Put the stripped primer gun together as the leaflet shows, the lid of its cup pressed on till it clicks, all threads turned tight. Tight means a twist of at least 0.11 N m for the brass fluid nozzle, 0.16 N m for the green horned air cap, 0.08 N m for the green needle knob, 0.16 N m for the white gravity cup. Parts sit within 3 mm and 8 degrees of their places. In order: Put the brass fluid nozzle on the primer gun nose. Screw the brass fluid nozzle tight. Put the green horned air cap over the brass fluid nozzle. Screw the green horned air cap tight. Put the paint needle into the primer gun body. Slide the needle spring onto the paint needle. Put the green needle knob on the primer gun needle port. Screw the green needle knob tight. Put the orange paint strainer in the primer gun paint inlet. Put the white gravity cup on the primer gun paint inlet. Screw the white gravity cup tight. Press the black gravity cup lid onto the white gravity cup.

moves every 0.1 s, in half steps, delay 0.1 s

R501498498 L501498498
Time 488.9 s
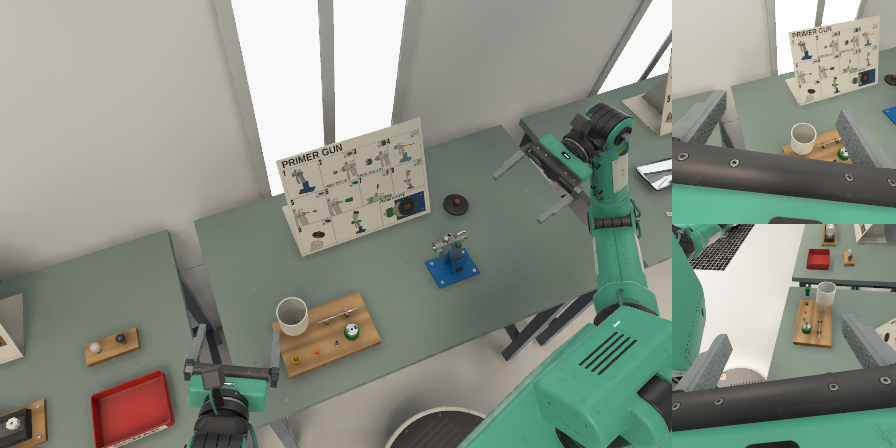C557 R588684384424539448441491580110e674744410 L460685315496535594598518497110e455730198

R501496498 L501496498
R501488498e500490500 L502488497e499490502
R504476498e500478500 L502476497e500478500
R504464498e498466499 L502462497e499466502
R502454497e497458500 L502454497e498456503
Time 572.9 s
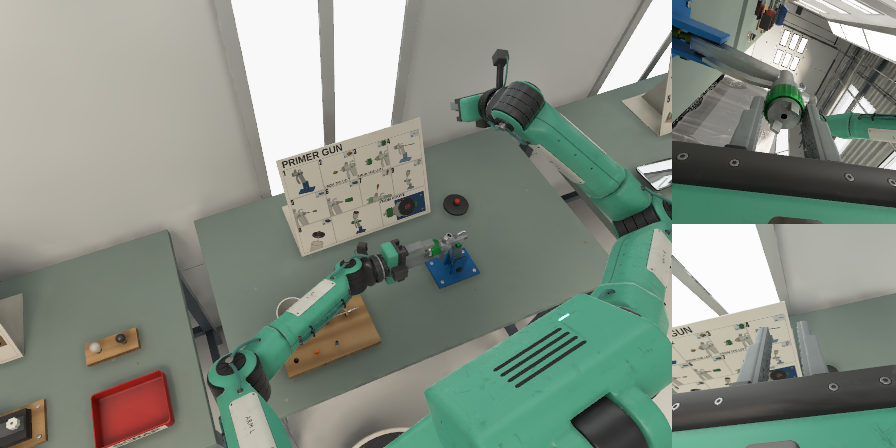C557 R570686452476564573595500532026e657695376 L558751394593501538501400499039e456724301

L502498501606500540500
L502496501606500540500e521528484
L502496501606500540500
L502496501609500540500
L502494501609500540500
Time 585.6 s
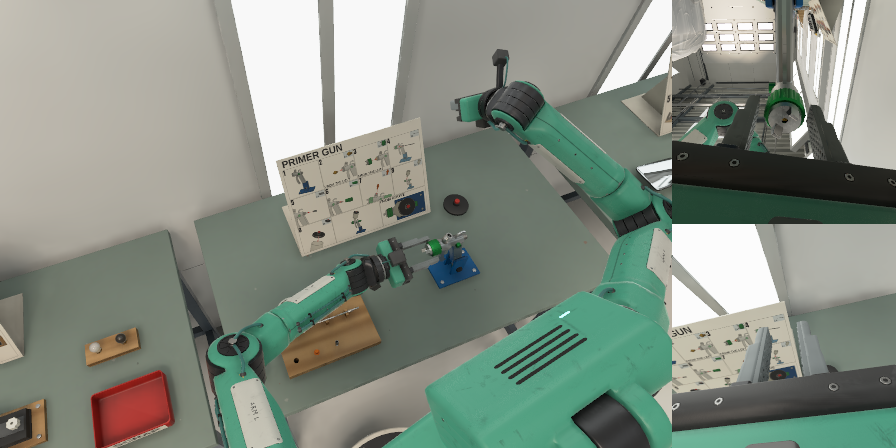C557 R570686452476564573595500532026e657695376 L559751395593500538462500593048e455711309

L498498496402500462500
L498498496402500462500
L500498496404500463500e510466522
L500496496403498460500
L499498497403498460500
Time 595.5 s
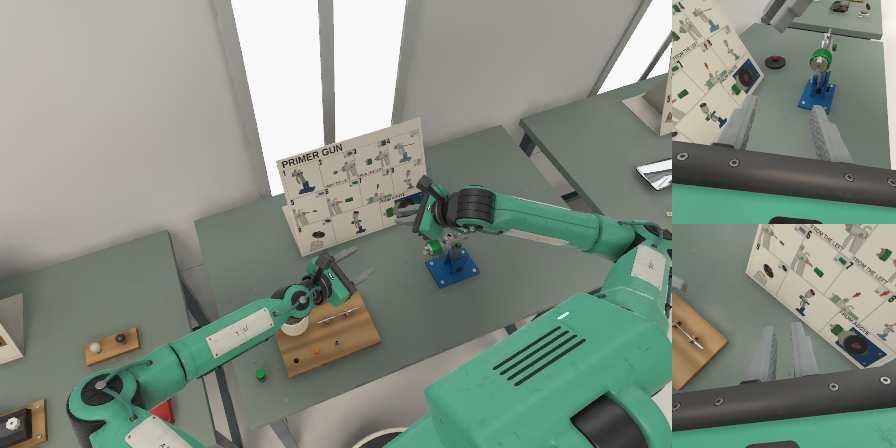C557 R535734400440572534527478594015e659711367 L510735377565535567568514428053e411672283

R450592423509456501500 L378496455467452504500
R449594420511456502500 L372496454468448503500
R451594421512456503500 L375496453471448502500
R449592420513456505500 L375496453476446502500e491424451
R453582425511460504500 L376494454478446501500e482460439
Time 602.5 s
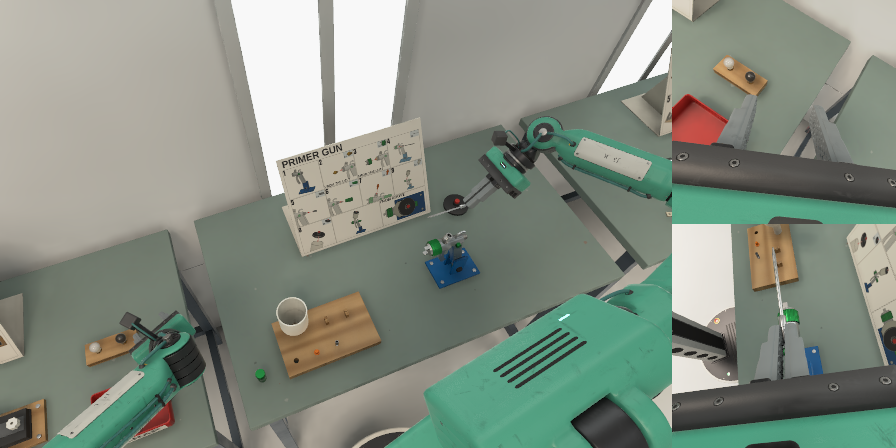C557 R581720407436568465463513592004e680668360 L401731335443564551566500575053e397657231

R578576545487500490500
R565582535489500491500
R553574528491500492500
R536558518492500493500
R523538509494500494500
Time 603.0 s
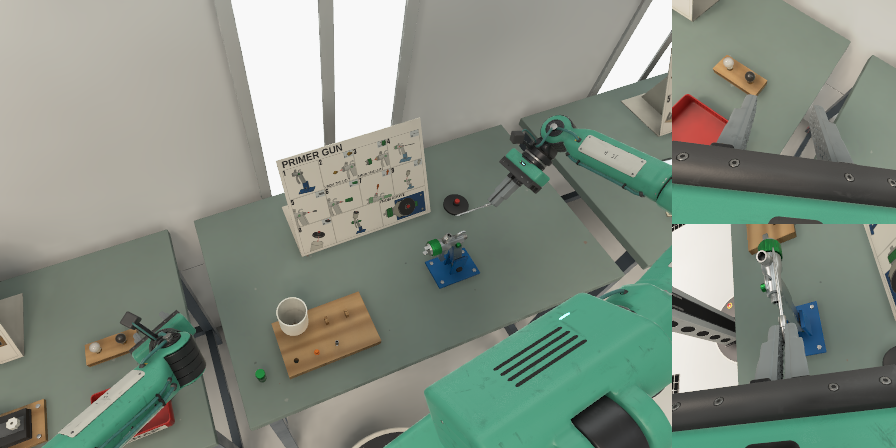C557 R599738418440568457464525590004e677677363 L402731335443564551566500575053e396657231

R509518501
hold
R499498497
hold
R499498497
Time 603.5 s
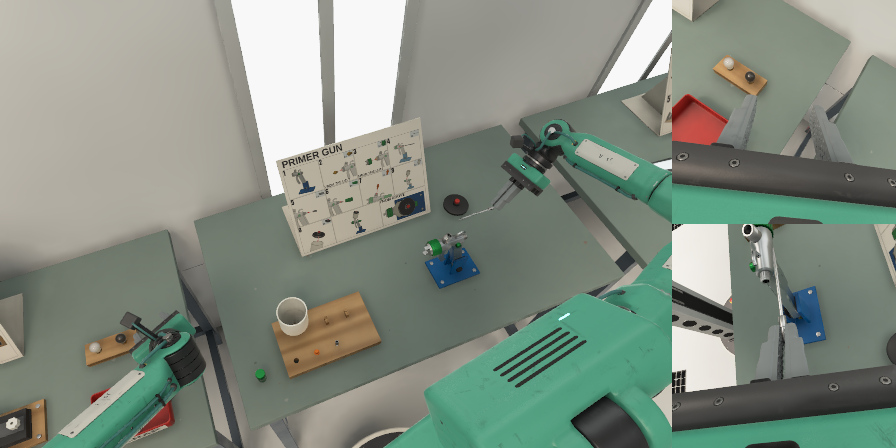C557 R601742418442568455464528589004e676679363 L402731335443564551566500575053e397657231

R503502495
R508506493
R517512491
R523520488
R526526483
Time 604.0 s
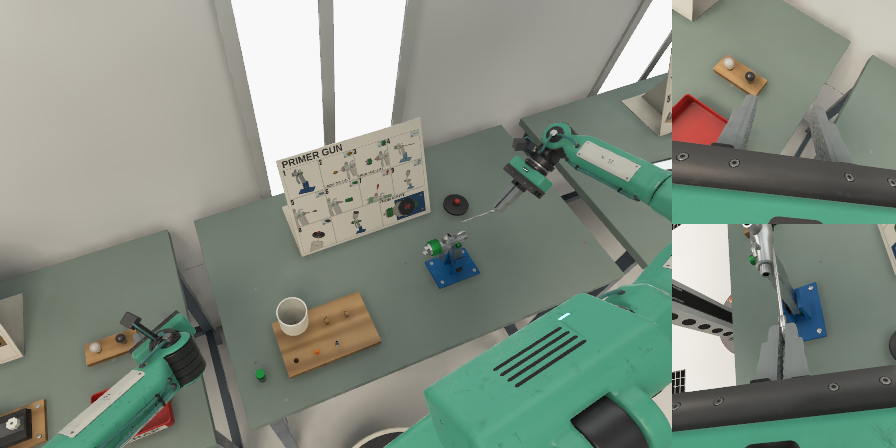C557 R604745417442568456464527589004e677678362 L402731335443564551566500575053e396657231

R524526482
R517522482
R510518483500498500500
R502512485
R499506490
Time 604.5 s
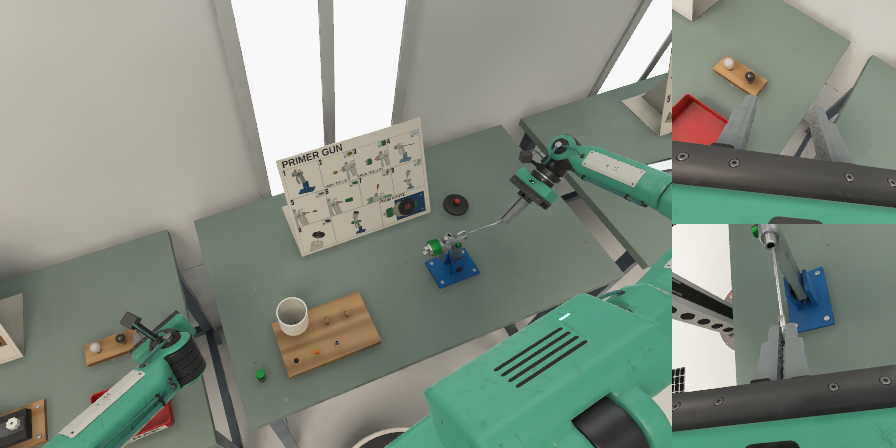C557 R608751413442568455463528589004e679676361 L402731335443564551566500575053e396657231

R500500493
hold
hold
R499498497
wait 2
R498496496
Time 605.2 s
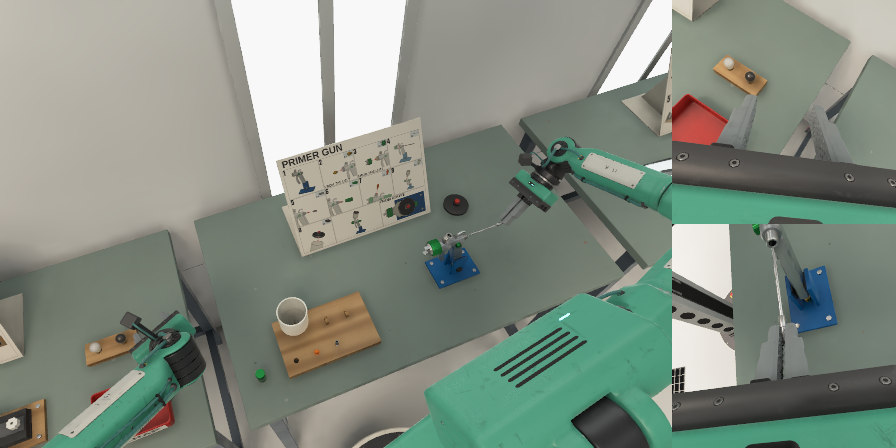C557 R608752413442568455463528589004e679676361 L402731335443564551566500575053e397657231

hold
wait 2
R498498496
R497498494
R495498493501500503500
R492498493
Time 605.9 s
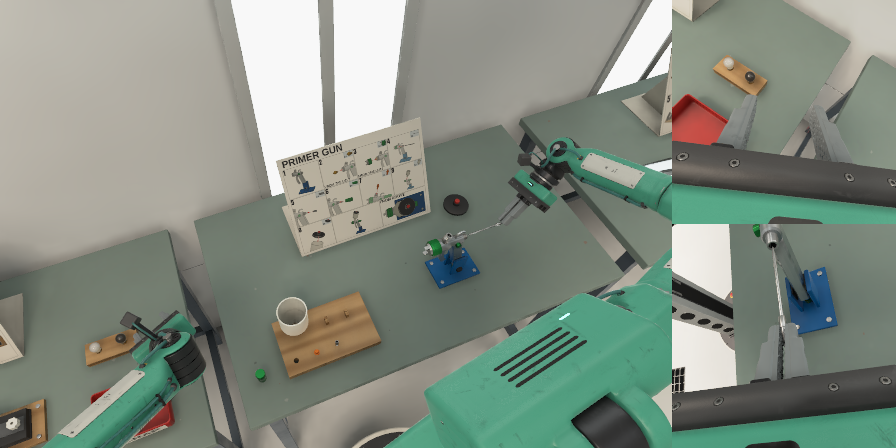C557 R607751412442568455463528589004e679676361 L402731335443564551566500575053e397657231

R490498494
R488498493
R489498491
R489498491
R491496492
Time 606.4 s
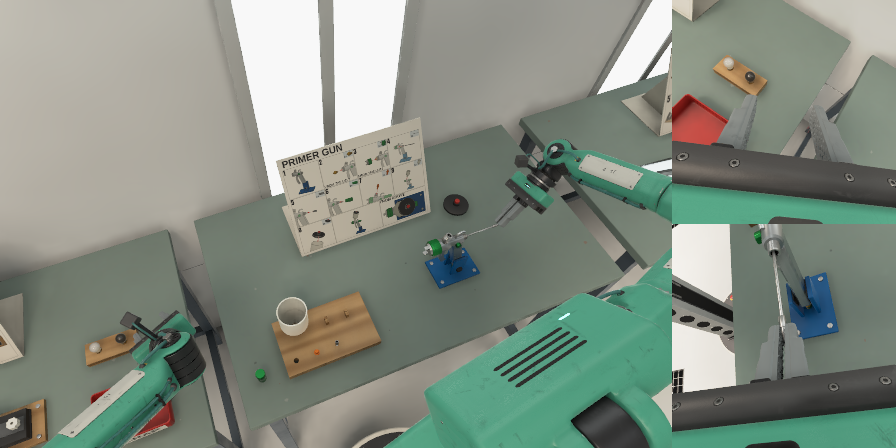C557 R604752411441567455463527589004e679676361 L402731335443564551566500575053e397657231

R490496494
R490496494
R488498493
R489498491
R489498491
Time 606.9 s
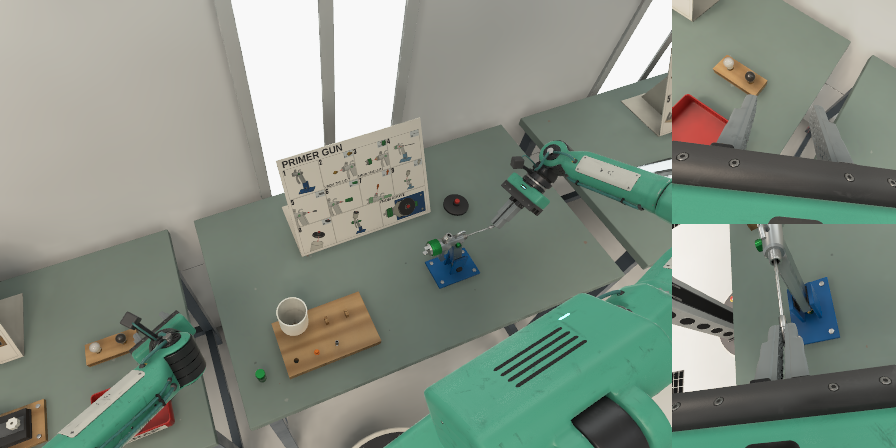C557 R601752410441567455463527589004e678676361 L402731335443564551566500575053e397657231

R491498492
R488498493
R488496493
R489496491
R491498492
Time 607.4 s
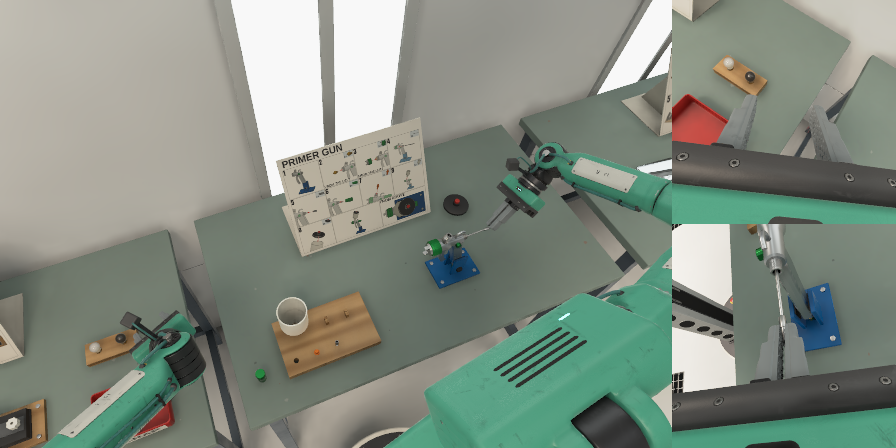C557 R598752409441567455463527589004e678677361 L402731335443564551566500575053e397657231

R491498492
R488498493
R488498493
R489496491
R491496492
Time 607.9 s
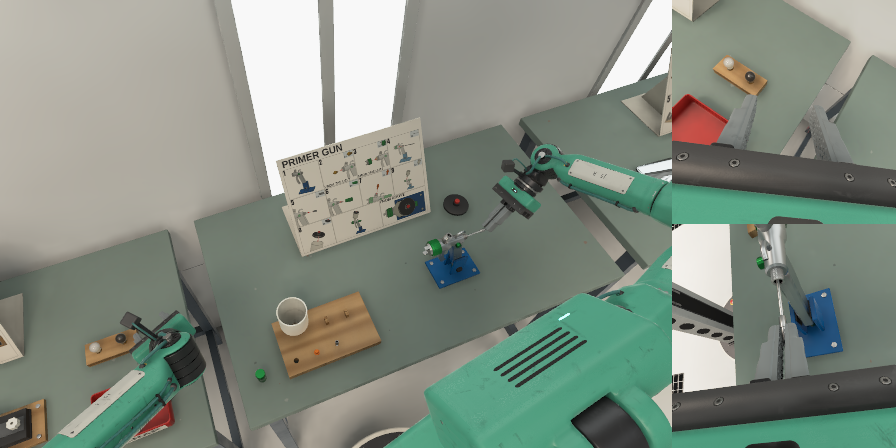C557 R595752408441567455463527589004e678678362 L402731335443564551566500575053e397657231

R491498492
R488498493
R489498491
R489498491
R491498492
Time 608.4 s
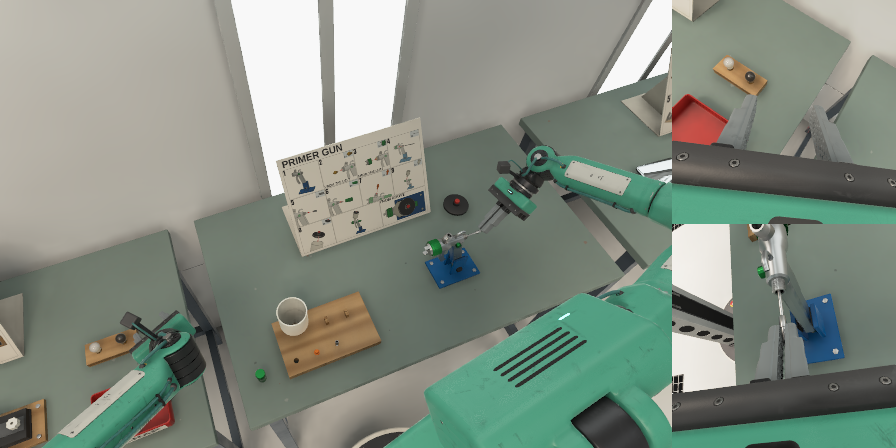C557 R593752407441567455463527589004e678678362 L402731335443564551566500575053e396657231

R488498493
R488496493
R489496491
R491498492
R491498492
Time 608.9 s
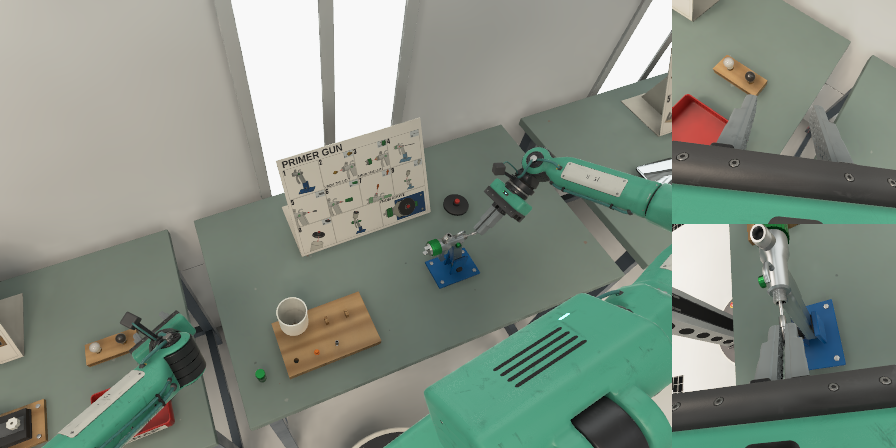C557 R590752405441568455463527589004e677679362 L402731335443564551566500575053e396657231

R491498492
R489498491
R489498491
R489496491
R489496491
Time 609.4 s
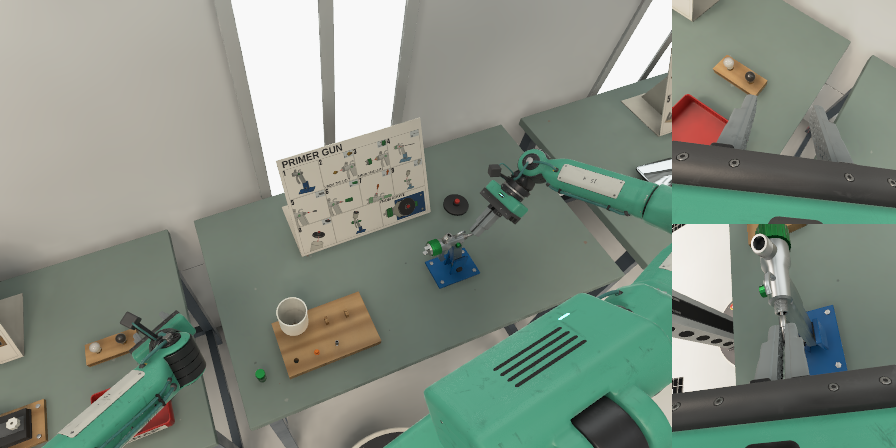C557 R587752404441567455463527589004e677680362 L402731335443564551566500575053e396657231

R489498491
R489498491
R489498491
R489498491
R491496492
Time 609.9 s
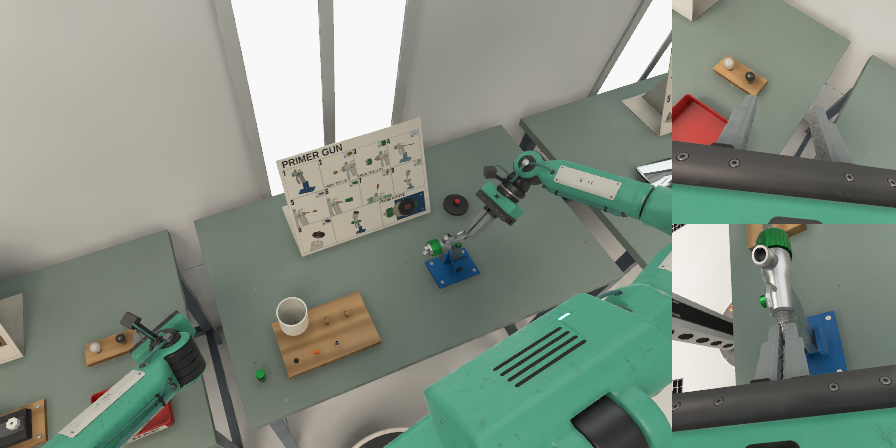C557 R584752403441568455463527589004e676681363 L402731335443564551566500575053e397657231

hold
hold
hold
R498496496500500500500
hold
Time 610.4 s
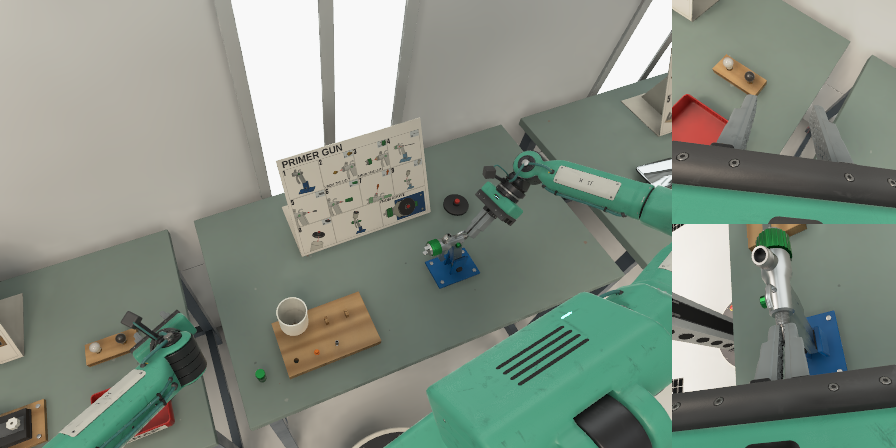C557 R584752403442568455464527589004e676681363 L402731335443564551566500575053e397657231

hold
hold
R496498495500500500511
hold
hold
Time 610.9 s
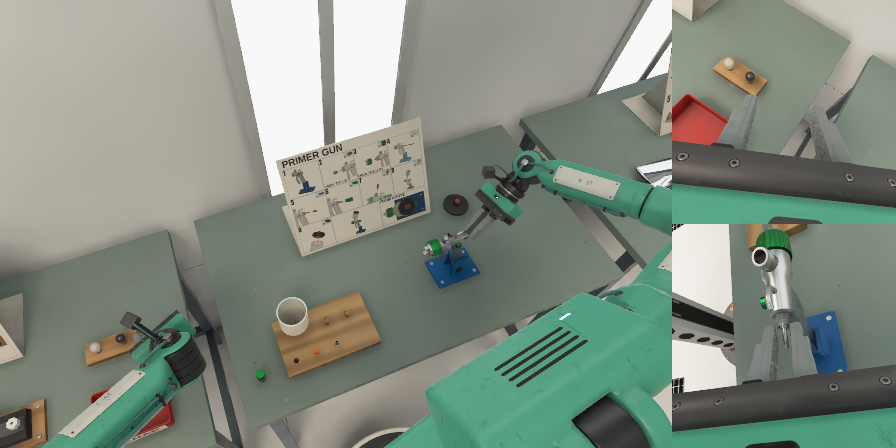C557 R584752403442568455463527589015e676682363 L401731335443564551566500575053e396657231

hold
hold
hold
hold
hold
hold
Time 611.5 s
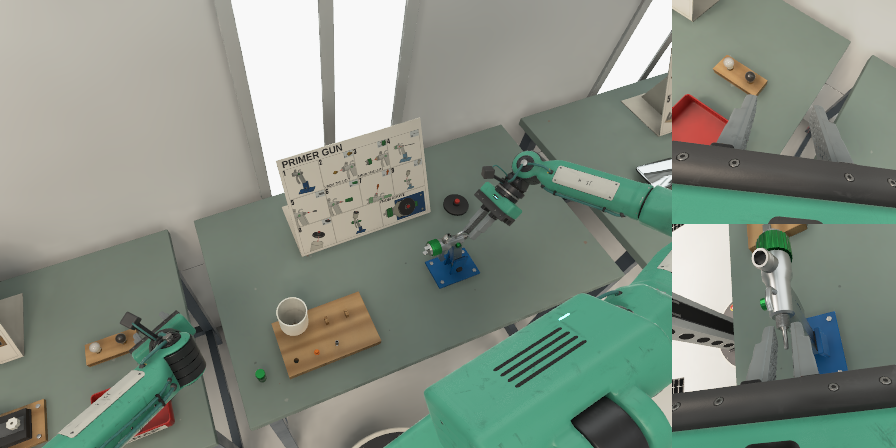C557 R584752403442568455464527589015e676682363 L401731335443564551566500575053e396657231

hold
hold
R502496497499500502500
hold
R502498497
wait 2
R503494499
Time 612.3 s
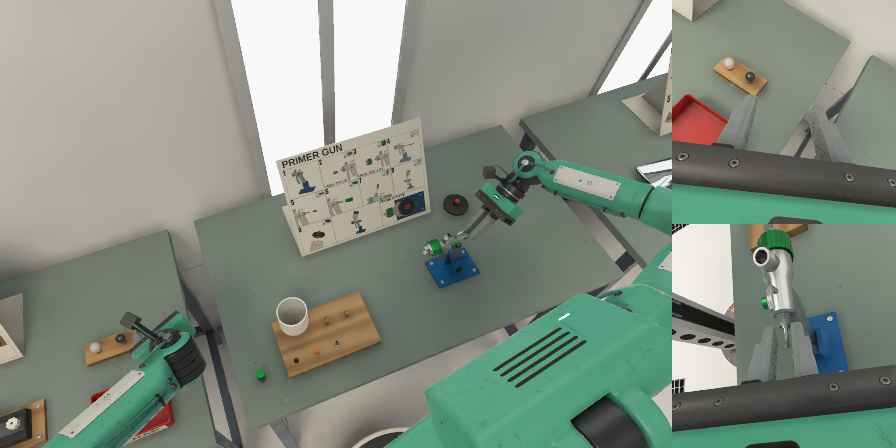C557 R584751403441567455463528589015e676682363 L402731335443564551566500575053e397657231

R508488502
R514482508
R517476510
R519470511503500499500
R514466508503498499512
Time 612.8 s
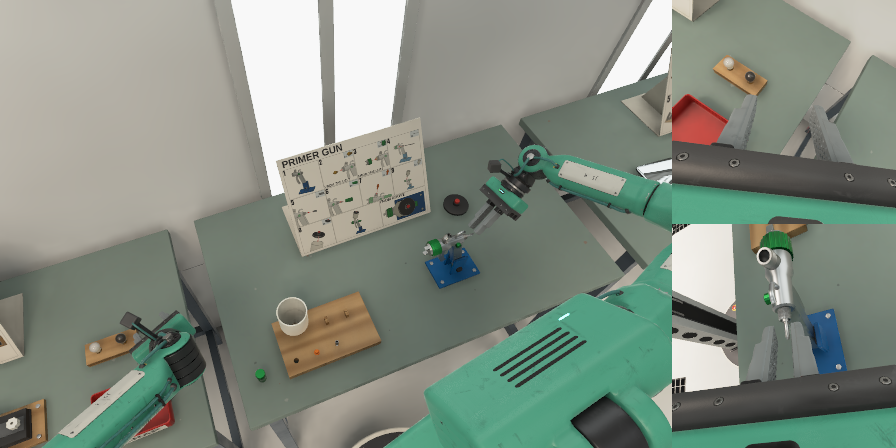C557 R588747406441568455463527589015e677678362 L402731335443564551566500575053e397657231

R494462494506496497500
R472462477512494495500
R446464457516492493500
R425466443518490492500
R412474433521486491500
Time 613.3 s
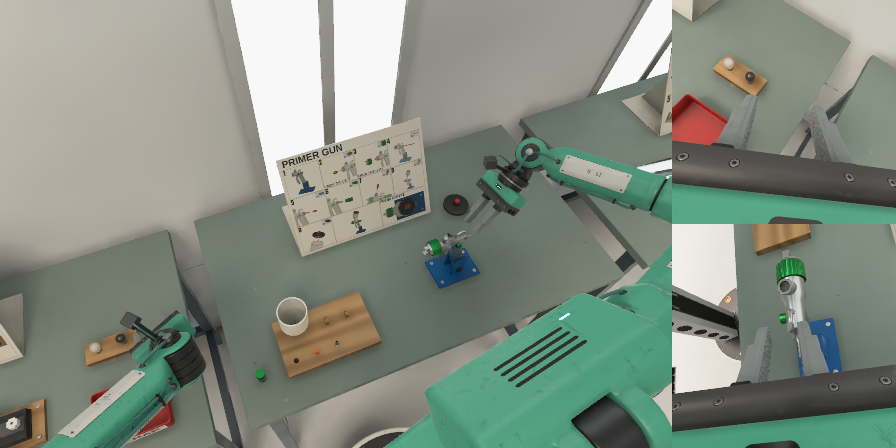C557 R578738399448575460459519589027e677676362 L402731335443564551566500575053e396657231

R407482430521486491500
R403490428521486491500
R403496428521486491500
R403500428520486489500
R403502428520486489500
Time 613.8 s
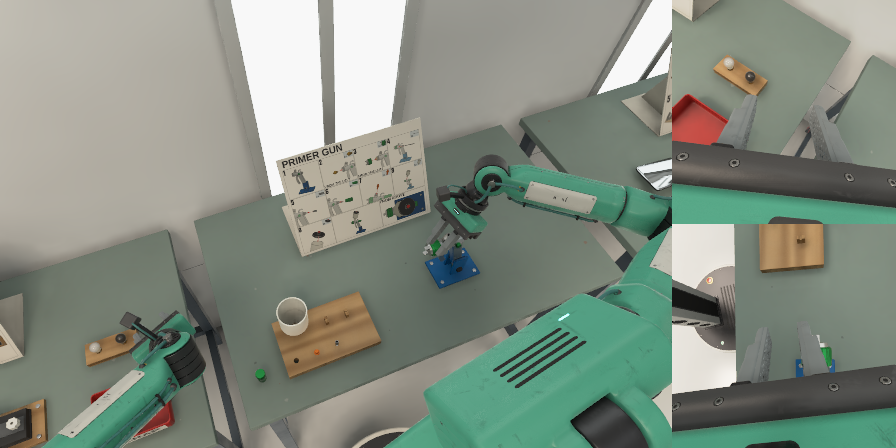C557 R552736381460586469448506585027e664692372 L401731335443564551566500575053e397657231

R401502427520484489500e385570556
R401502427519484488500e369560556
R402502430518484489500
R405506432516484488500
R414522437517484487500
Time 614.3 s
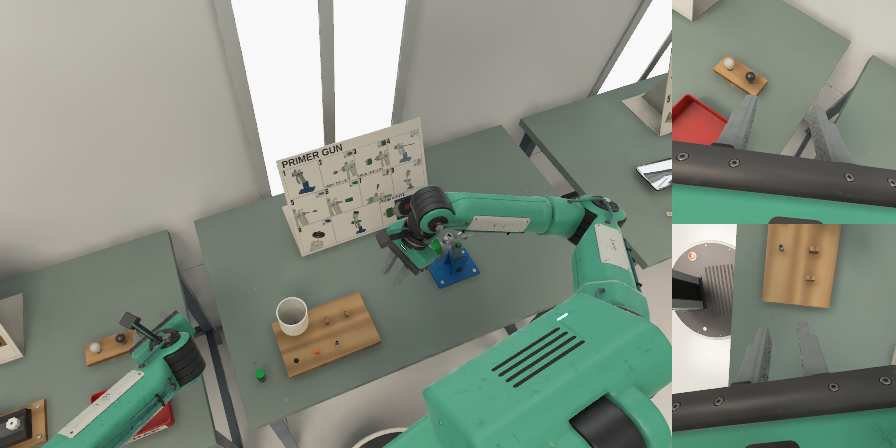C557 R525737362474595480436499577027e629708385 L401731335443564551566500575053e397657231

R423540442517482487500
R436564451517482487500
R445582459515482486500
R452600463515484486500
R458604469515484486500
